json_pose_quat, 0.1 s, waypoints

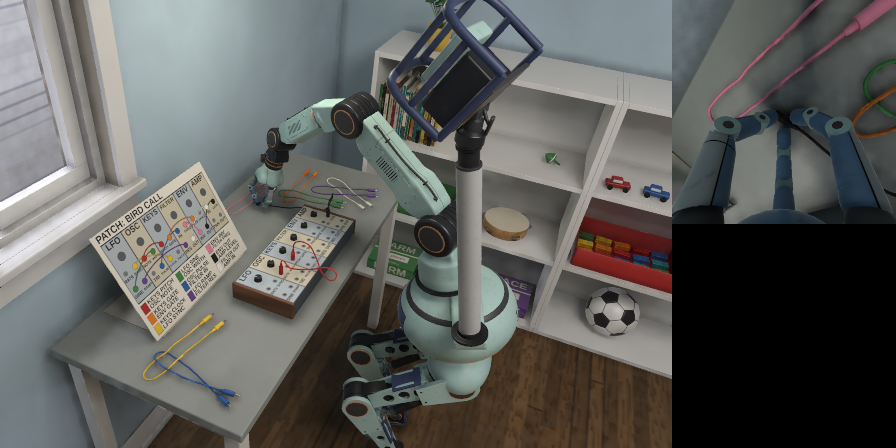R 530 -326 761, 27 -1 -96, -96 2 -27, 17, tips 0 -17 146, 15 8 146, -14 8 147. Base. Camera 166 1193 1787, 6 -81 -58, -99 -12 7
{"arm": {"position": [0.530, -0.326, 0.761], "rotation": [0.094, -0.693, 0.708, -0.098], "gripper": 0.017, "thumb": [0.000, -0.017, 0.146], "index": [0.015, 0.008, 0.146], "middle": [-0.014, 0.008, 0.147]}, "base": [0.000, 0.000, 0.000]}

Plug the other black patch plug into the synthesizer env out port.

{"arm": {"position": [0.529, -0.325, 0.755], "rotation": [0.093, -0.690, 0.711, -0.100], "gripper": 0.018, "middle": [-0.014, 0.008, 0.146]}}
